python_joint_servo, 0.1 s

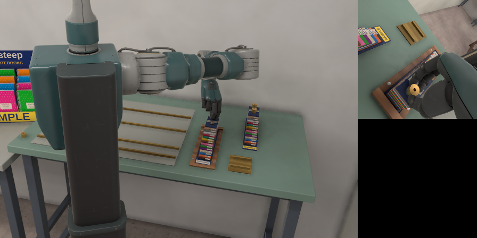R joints 75 74 -91 79 -85 109 10, 374 -486 79, 0 1 -100, -100 8 0, 12, tips 14 33 124, 24 61 126, 6 58 124, -10 43 56, -22 42 51. Torso joints 743. Base. Camera -854 7 768, 84 -24 -48, -25 -97 4
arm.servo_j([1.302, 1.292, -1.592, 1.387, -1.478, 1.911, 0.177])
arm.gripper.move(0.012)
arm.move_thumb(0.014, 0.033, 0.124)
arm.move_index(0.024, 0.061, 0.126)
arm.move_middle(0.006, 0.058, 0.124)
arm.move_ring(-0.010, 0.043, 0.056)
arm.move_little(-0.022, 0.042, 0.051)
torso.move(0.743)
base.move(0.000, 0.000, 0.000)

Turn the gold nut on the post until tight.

arm.servo_j([1.254, 1.313, -1.540, 1.263, -1.260, 1.849, 0.491])
arm.gripper.move(0.000)
arm.move_thumb(0.021, 0.047, 0.119)
arm.move_index(0.022, 0.052, 0.122)
arm.move_middle(0.006, 0.054, 0.123)
arm.move_little(-0.021, 0.042, 0.051)
